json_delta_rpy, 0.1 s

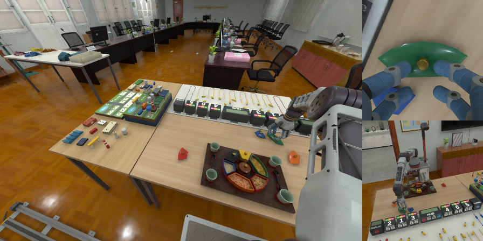R 934 -267 45, -1 0 -100, -85 -52 1, 27, tips 18 -22 147, 18 22 147, -18 21 147, -18 -21 146. Base. Head 15 42. Camera 245 212 674, 71 19 -67, 26 -97 0

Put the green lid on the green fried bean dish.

{"arm": {"position": {"x": 0.0, "y": 0.3, "z": -3.1}, "grip": 0.21}}
